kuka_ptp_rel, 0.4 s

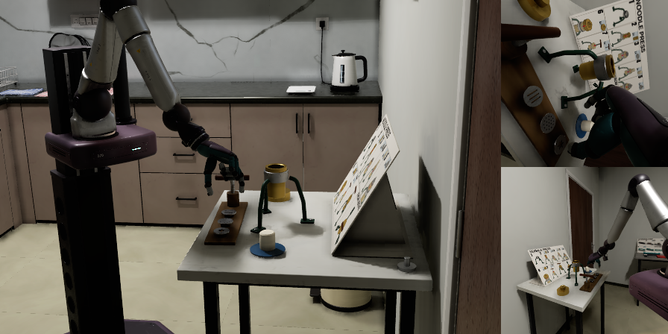R joints -7 33 7 116 -32 -17 -27, 557 144 112, 45 -23 -86, 46 89 1, 46, tips 15 5 125, 15 88 126, 6 44 75, -10 40 66, -21 39 60. Torso joints 749. Base. Camera 1874 -752 630, -77 57 -28, 60 80 -3

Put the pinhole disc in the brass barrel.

PTP_REL {A1 -3.11, A2 6.88, A3 -3.87, A4 -0.46, A5 4.51, A6 -6.66, A7 -3.21}
